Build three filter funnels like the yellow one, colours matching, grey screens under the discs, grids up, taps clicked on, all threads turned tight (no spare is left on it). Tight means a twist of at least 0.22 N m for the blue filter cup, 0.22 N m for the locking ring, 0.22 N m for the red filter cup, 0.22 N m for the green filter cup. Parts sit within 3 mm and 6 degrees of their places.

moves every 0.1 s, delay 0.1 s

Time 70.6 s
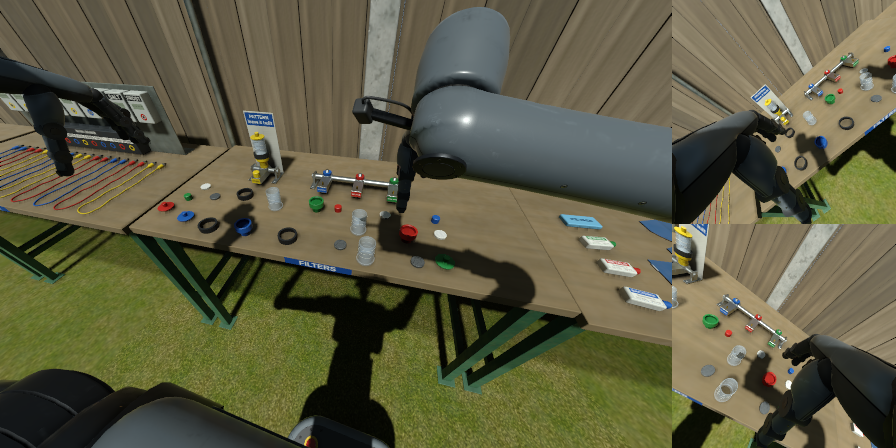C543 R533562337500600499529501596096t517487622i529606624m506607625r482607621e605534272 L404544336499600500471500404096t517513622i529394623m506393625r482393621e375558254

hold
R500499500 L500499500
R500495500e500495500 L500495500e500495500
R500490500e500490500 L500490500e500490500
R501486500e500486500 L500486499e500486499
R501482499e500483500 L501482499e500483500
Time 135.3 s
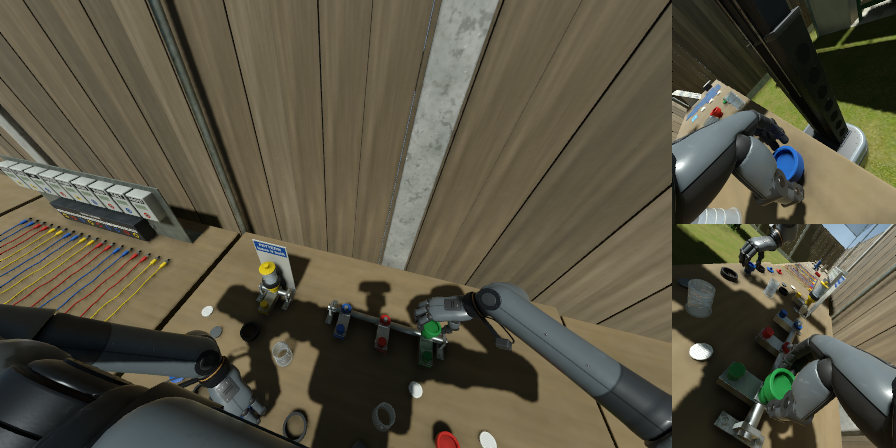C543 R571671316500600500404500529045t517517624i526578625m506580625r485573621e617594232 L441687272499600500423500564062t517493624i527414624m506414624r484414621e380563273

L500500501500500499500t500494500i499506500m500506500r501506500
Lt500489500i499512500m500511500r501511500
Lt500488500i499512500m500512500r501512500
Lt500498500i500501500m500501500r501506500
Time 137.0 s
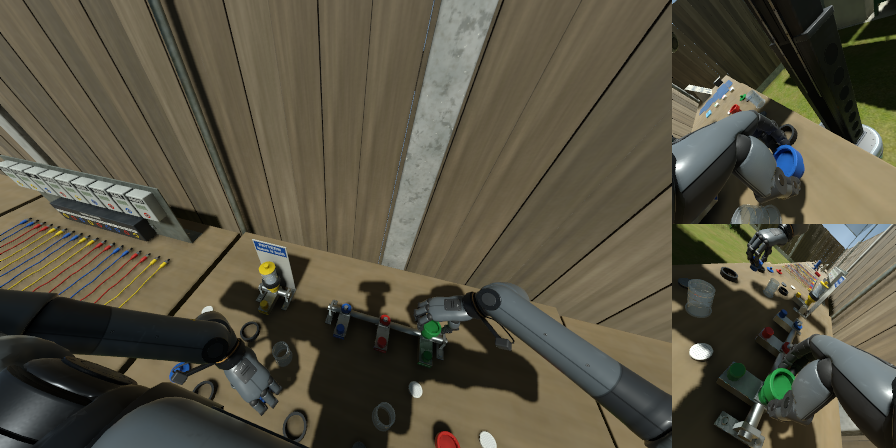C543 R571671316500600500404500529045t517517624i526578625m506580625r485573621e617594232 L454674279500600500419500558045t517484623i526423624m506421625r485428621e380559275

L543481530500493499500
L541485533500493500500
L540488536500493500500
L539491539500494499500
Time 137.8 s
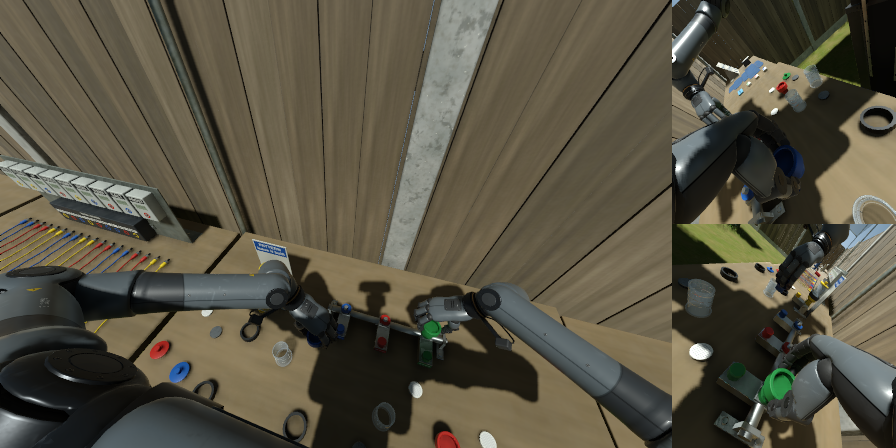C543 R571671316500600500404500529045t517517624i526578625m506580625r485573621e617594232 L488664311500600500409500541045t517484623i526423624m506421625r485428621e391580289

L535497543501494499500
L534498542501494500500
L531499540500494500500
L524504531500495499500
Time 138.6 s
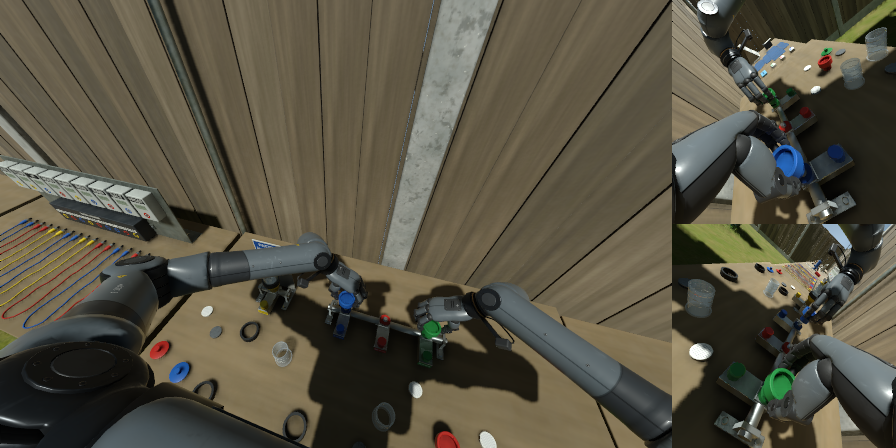C543 R571671316500600500404500529045t517518624i526578625m506580625r485573621e617594232 L509665336500600500404500529045t516484623i526423624m506421625r485428621e412592303

hold
hold
L500502499
L499504499
L499505500
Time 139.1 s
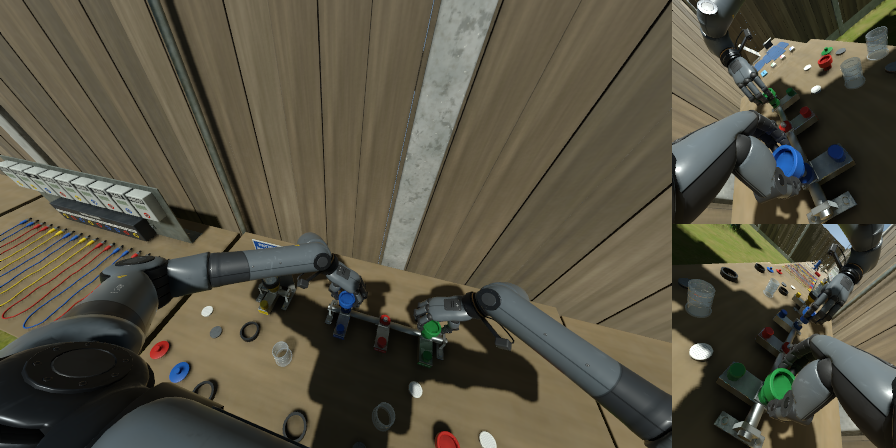C543 R571671316500600500404500529045t517517624i526578625m506580625r485573621e617594232 L509665336501600501404500529045t516484623i526423624m506421625r485428621e412592303

L500506500
L500506499
L500506499
L500506500
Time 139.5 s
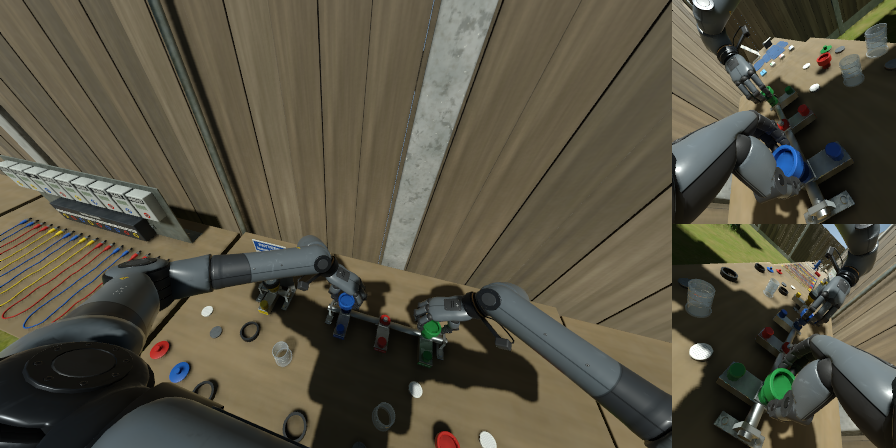C543 R571671316500600500404500529045t517517624i526578625m506580625r485573621e617594232 L509668336501600500404500529045t516484623i526423624m506421625r485428621e413593303

L500505500
L500504500
L500503501
L500500500
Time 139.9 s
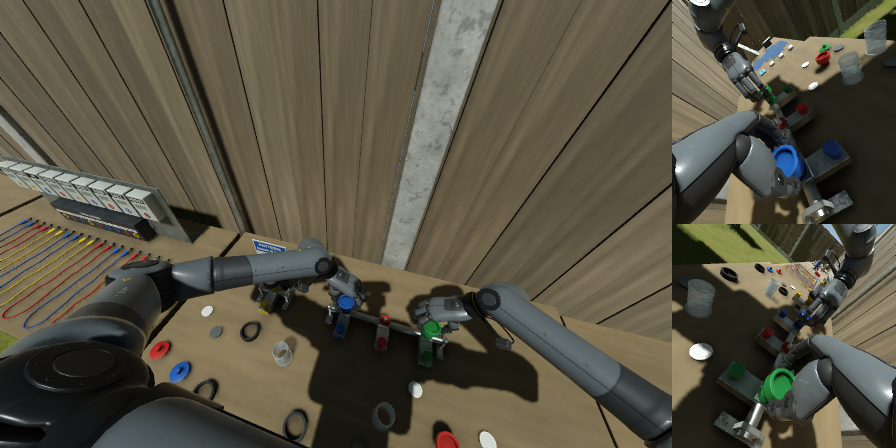C543 R571671316500600500404500529045t517517624i526578625m506580625r485573621e617594232 L509670336501600500404501529045t517484623i526423624m506421625r485428621e413594303

hold
L500500501
hold
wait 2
R500500500500520500500 L500501501500521500500
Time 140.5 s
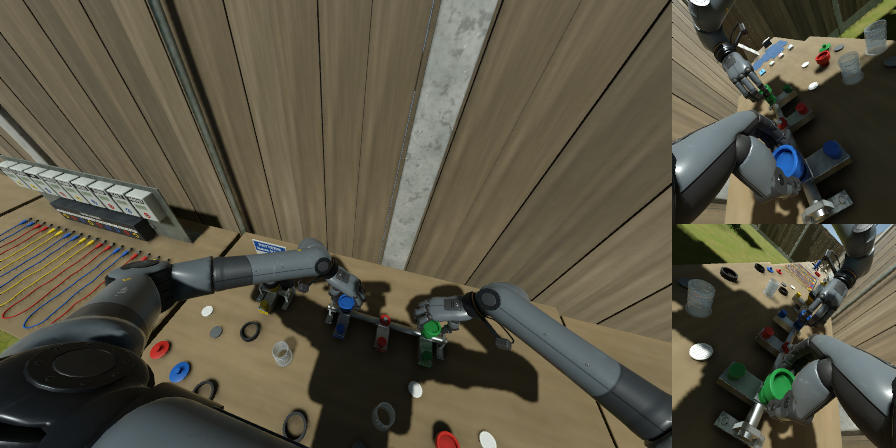C543 R571670316500600500404500529045t517517624i526578625m506580625r485573621e617594232 L509670336501600500404500529045t517484623i526423624m506421625r485428621e413594303

R500501500500541500500 L500501501500542500500
R500501500500548501500 L500500501500550500500
R500500500500548501500e484525461 L501500500500550500500
R499500500500549500500 L502501500500552500500
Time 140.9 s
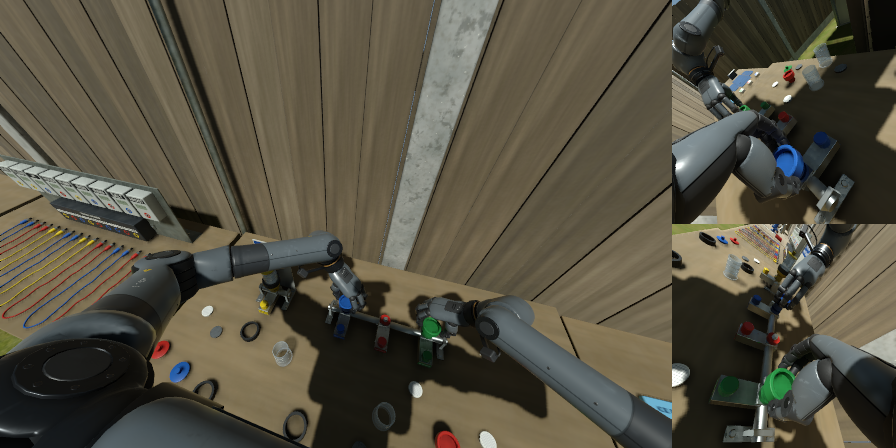C543 R571671316500600499427500568045t517518624i526578625m506580625r485573621e617595222 L509670336501600501428500570045t517484623i526423624m506421625r485428621e424593309

R499500500501551500500 L502501499501554500500
R500500500501552500500 L502501499501554500500
R500500500500553500500 L502501498500555500500
R501501500500553500500 L502501498500555501500e539491507
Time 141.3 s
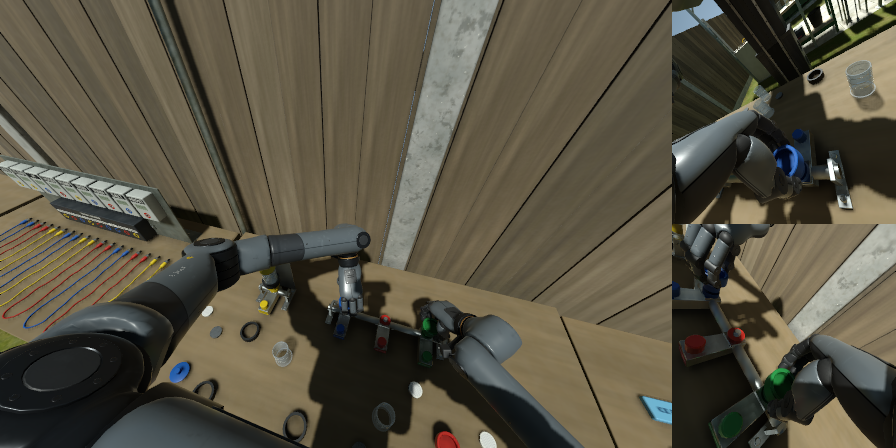C543 R570671316499600500491500600045t517518624i526578625m506580625r485573621e600614207 L509670337501600501497499600045t518484623i526424624m506422624r485428621e443592315

R501501500500553500500 L502501498501555501500
R501500500500553499500 L502501497501555500500
R500500500499552499500e456514528 L502501497500555500500e515490504
R500500499499536499500e481505525 L502501497500540500500
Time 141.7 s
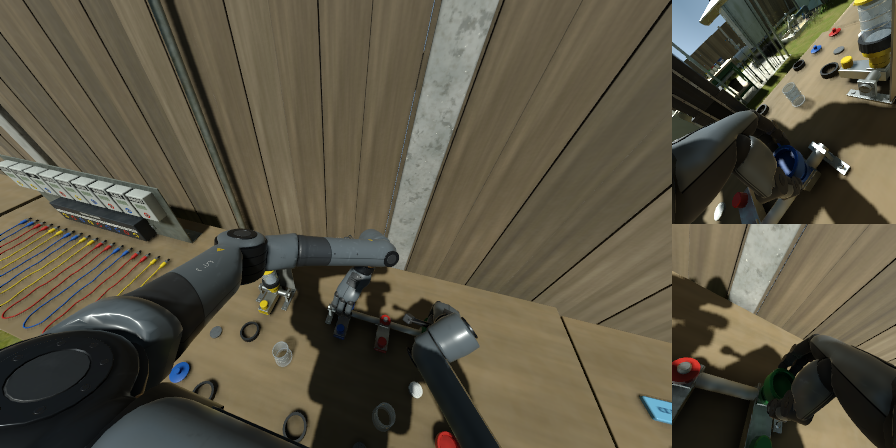C543 R570670316499600500564501577045t517517624i526578625m506580625r485573621e572628209 L509670337501600501569499572045t518485624i526424624m506423624r485428621e455588317

R500500499500516500500 L502501496500518501500
hold
R501500498500500500500
L500499499500500500500t498484497i500507499
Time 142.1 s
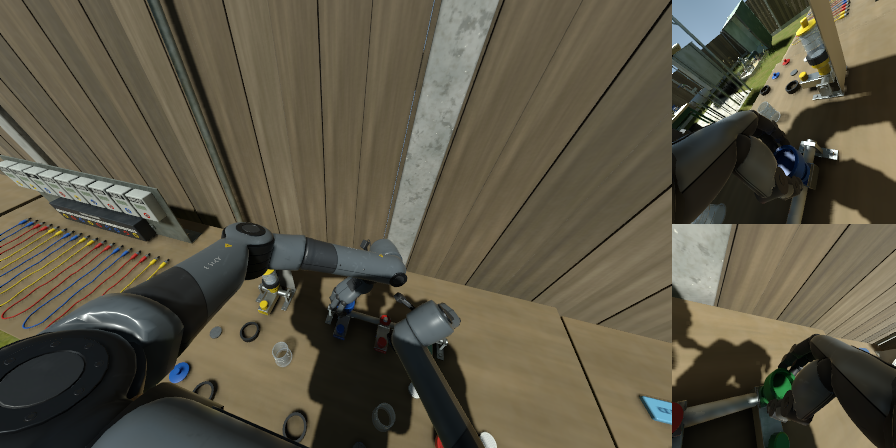C543 R570671317499600500586500552045t517518624i526578625m506580625r485573621e567629215 L509670337500600501590500544045t519485624i526424624m506423624r485428621e457585318

hold
hold
hold
hold
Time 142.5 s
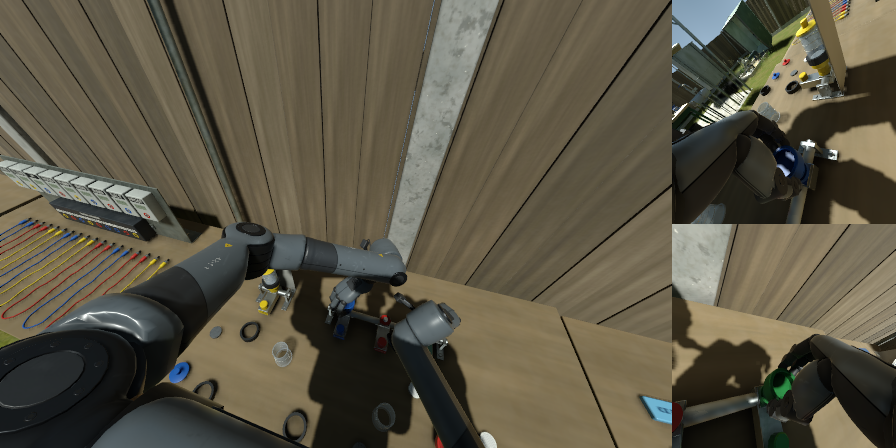C543 R570671317500600500585500552045t518517624i526578625m506580625r485573621e567629215 L509670337500600501590500544045t517485623i526424624m506423624r485428621e457585318

Rt500515497 L500499499
hold
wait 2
R500500498500501500500t500509498i500494499m500496499 L501501497500501500500t500490499i500504500m500503499
R500500498500502500500t500502500i500499500m500499500 L502501495500503499500t500498500i500501500m500501500e501496502
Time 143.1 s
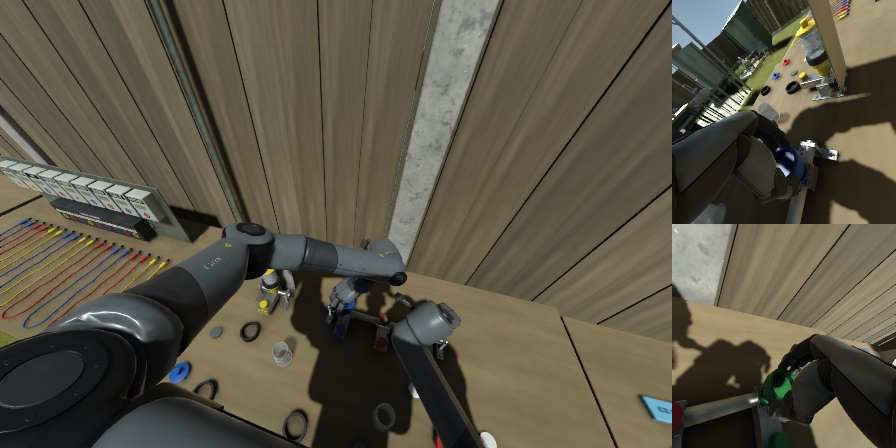C543 R570671317500600500586500552045t517517624i526578625m506580625r485573621e567629215 L509670337500600501590500544045t517485623i526424624m506422624r485428621e457585318

R501500499500502500500t500499500i500501500m500501500r500501500 L501501495499503499500t500501500i500499500m500499500r500499500e502493503
R501500499500498500500t500498500i500501500m500501500r500502500 L501501496499499499500t499502500i500499500m500498500r500498500e503494503
R501500498500479500500t500498500i500502500m500502500r500503500 L501501497500480500500t499501500i500498500m500497500r500497500
R501500498500459500500t500498500i500503500m500503500r500503500 L501500498500459500500t499502500i500498500m500497500r500497500
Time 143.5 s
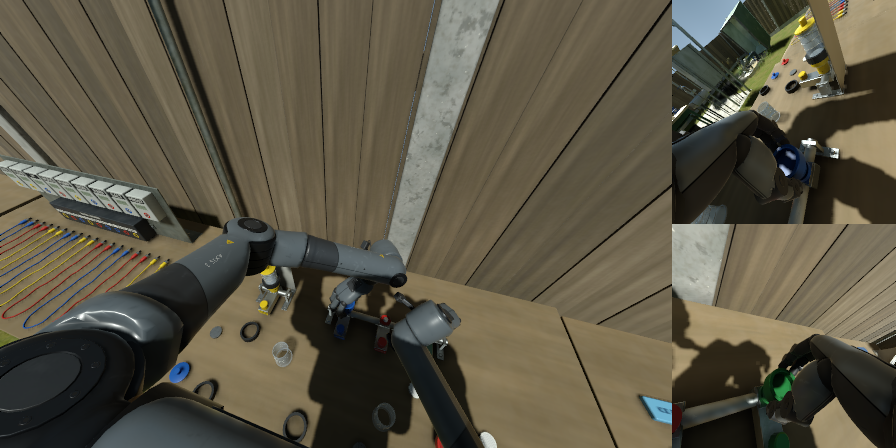C543 R571671317500600500584500554049t517515624i527580625m506581625r485574621e567629216 L509670337501600500589499545050t517488624i526422624m506421624r485427621e458583319

R500500498500449500500t500493500i500505500m500505500r499508500e553482475 L500500499499449500500t500504500i501495500m500496500r499492500
R499499499500446500500t500495500m500502500r499509500 L499500501499447500500t500504500r499490500
R499499500500445500500i500501500 L499500502499446500500t500502500
R499499500501446501500e565457504 L498499501499447500500m500499500
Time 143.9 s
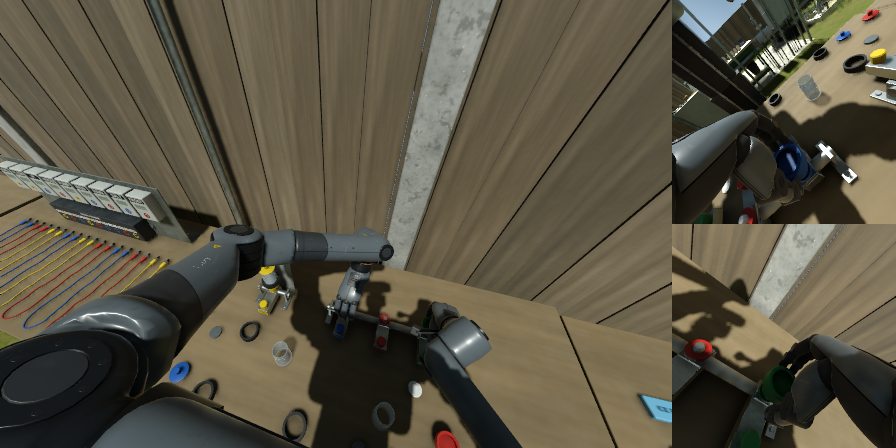C543 R570671316501600499526501597059t517510624i527585625m506585625r484583621e586622207 L509670337500600501535499594058t517491624i527417624m506417624r484418621e452586319

R500499500501446501500 L498499501499448500500t500499500i500499500
R501498500501448501500 L499499501499449500500
R501498500500451501500e544447537 L499500500500451500500
R502498500500454501500 L499500500500453500500
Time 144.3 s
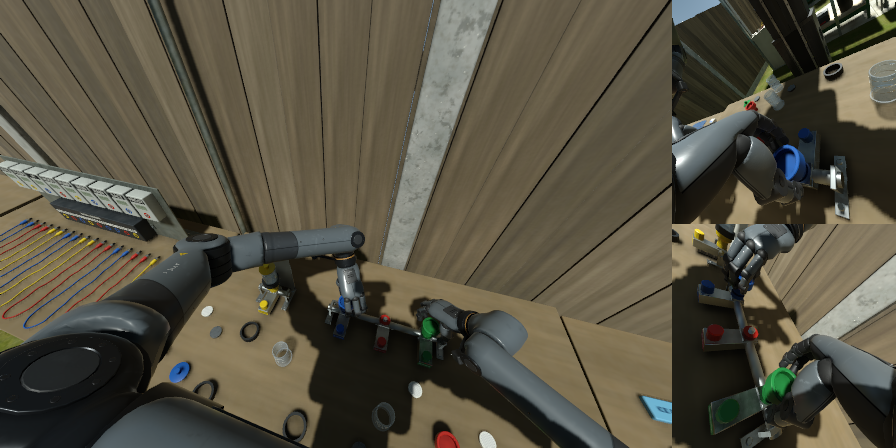C543 R570671316501600500451501587058t517509624i527584625m506584625r484584621e612603214 L509670336500600500461500592058t517491624i527416624m506416624r484416621e437589316

R502499501500455500500 L499499500500455499500
R501498501500454500500e503486537 L499499500500455499500e461497484
R499498501500453501500 L498500500500454500500
R499498500500453502500 L499501499500454500500e467505476
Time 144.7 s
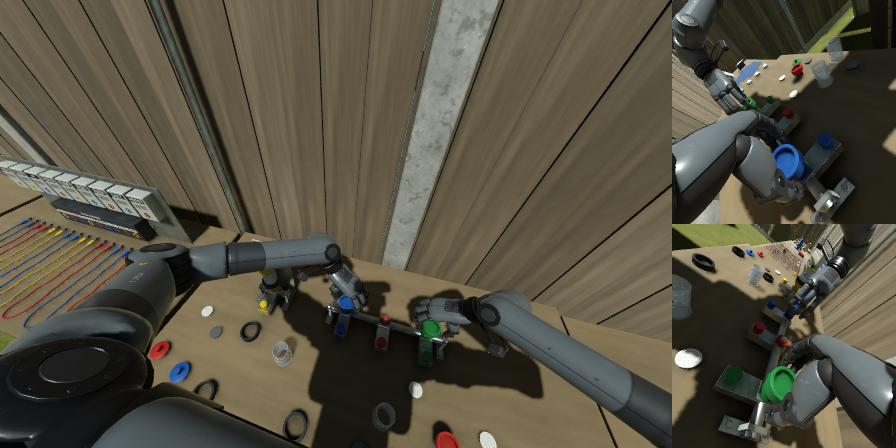C543 R572671316501600500408501538058t517509624i527584625m506584625r484584621e620589230 L509670336499600500412499547058t517491624i527416624m506416624r484416621e420590309

R499498501500453501500 L500500498500454499500e472522465
R499499501500453500500 L501500498500454499500
R499499501500453500500 L501500497501455499500e489538455
R499499501500451500500 L502500497501453500500
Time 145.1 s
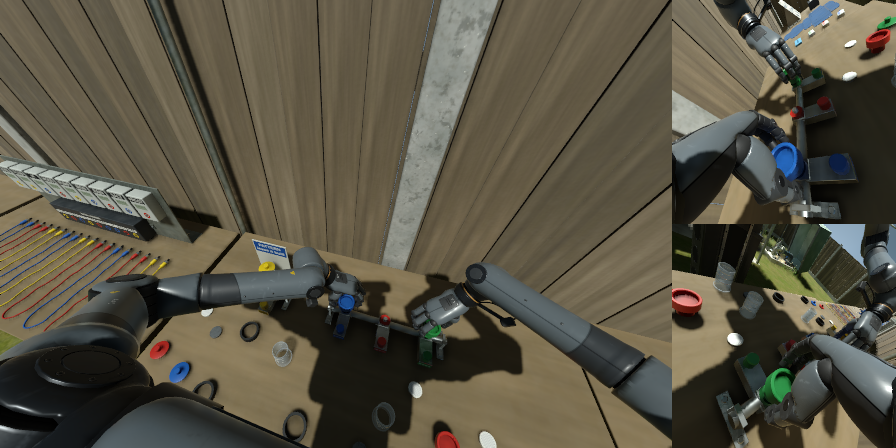C543 R572671316500600501404500471058t517509624i527584625m506584625r484584621e614591246 L509670336499600499402499480058t517491624i527416624m506416624r484416621e408596297

R499499501500448499500 L501500498501449500500
R499499501500446499500 L501500499501447500500
R499499502500446499500e477494533 L500500500501447501500
R499499502500446499500 L500500500501447501500
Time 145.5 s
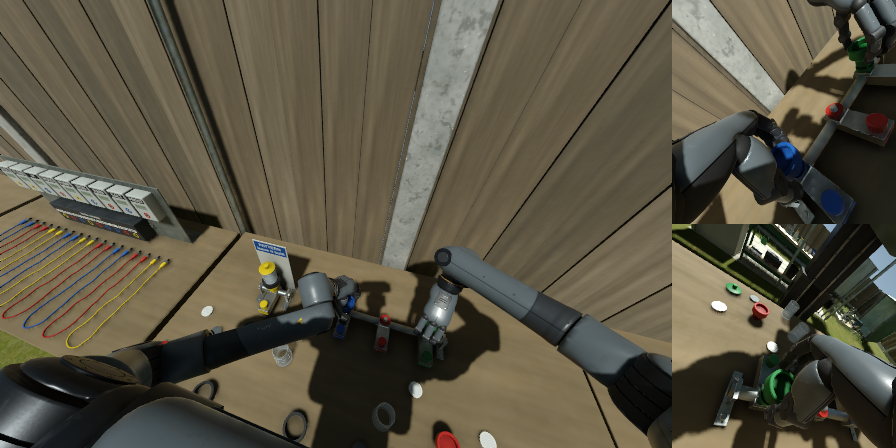C543 R572671316499600501450500413058t517509624i527584625m506584625r484584621e605591261 L509670336501600499442500419058t517490624i527416624m506416624r484416621e413616275

R499500502500446499500 L501500500501446501500e552527470
R498500501500446499500e490488518 L501501500501446502500
R498500501500446499500e496481516 L501500500500447502500e551511499
R499499500499460500500 L501499500501460501500e533503511
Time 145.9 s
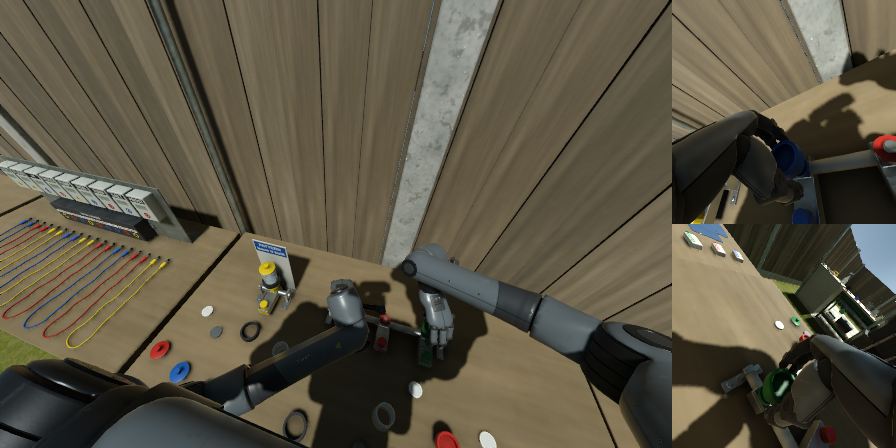C543 R571671317500600501527501404058t517509624i527584625m506584625r484584621e599587270 L509671336501600499517499401058t517490624i527416624m506416624r484416621e434628261

R499500500499481500500 L501498500501481501500
hold
hold
hold
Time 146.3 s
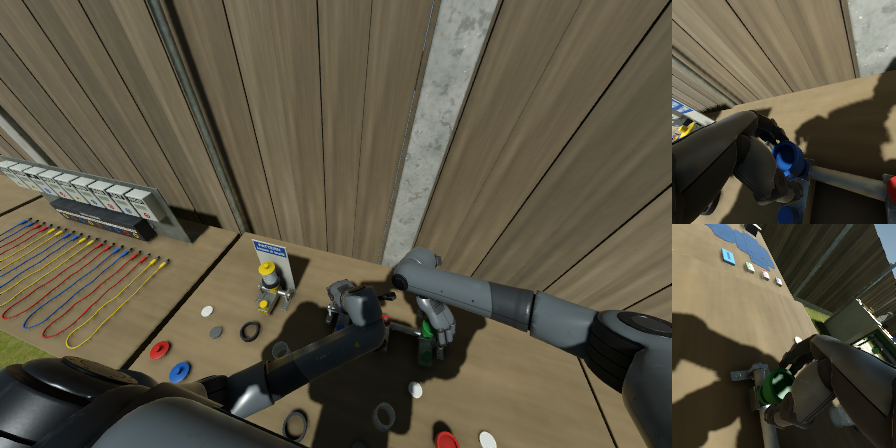C543 R571671317499600500552500414058t517509624i527584625m506584625r484584621e599583272 L509670336501600500542500409058t517490624i527416624m506416624r484416621e443628264

hold
R501500500500502500500t500504500i500497500m500497500r500497500 L500500500500501500500t500496500i500504500m500503500r500503500
R500500500500503500500t500510500i499491500m500491500r501491500 L500500501500502500500t500491500i499509500m500509500r501509500
R500500500500503500500t500502500i500499500m500499500r501494500 L500500500500503500500t500498500i500501500m500501500r501506500
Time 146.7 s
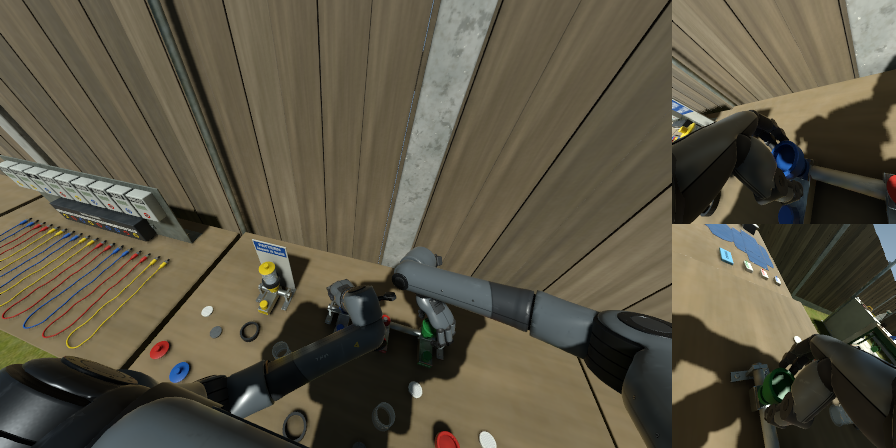C543 R571671317499600500550500413055t517511624i527582625m506583625r484583621e599583272 L509670336501600500541500409055t517489624i527418624m506418624r484417621e443628264

R500500499500502500500t500507500i500497500m500498500r500495500 L500500499500503500500t500496500i500502500m500499500
R500500499500502500500t500511498i500495499m500498499 L500500499500503500500t501492499i500505500m500499500
R500500499500506500500t501515498i499492499m500496499 L500499499500506500500t501487498i499508499m500502499
R500500499500524500500 L500499499500523500500
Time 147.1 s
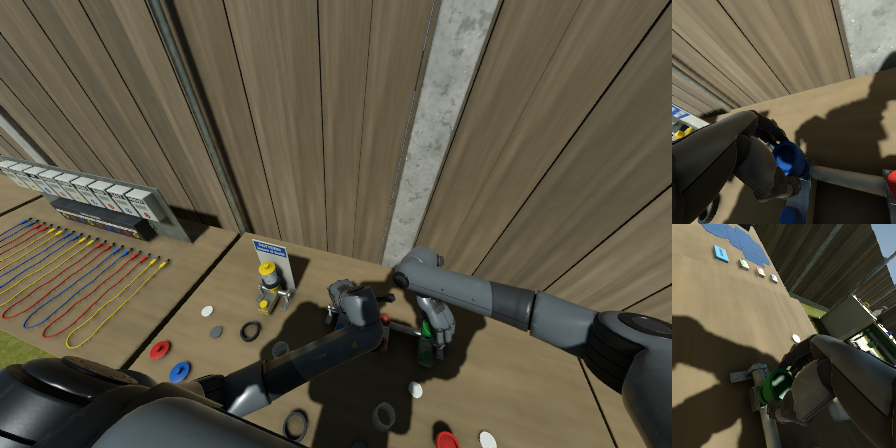C543 R571671317500600500547500412046t517517624i526579625m506580624r485576621e599584272 L509670336500600500537500407047t517483623i527419625m506419625r485422621e441628264

R500500499500542500500t502516497i499491499m500494499r500497500 L500499500500541500500t500486498i499512499m500506499r500504500e454488511
R500500498500550500500 L500499499501550499500t501487498
R500500498500552501500 L500498499500552499500r500504500
R501500498500552501500e517503481 L500498499500552499500e453469530
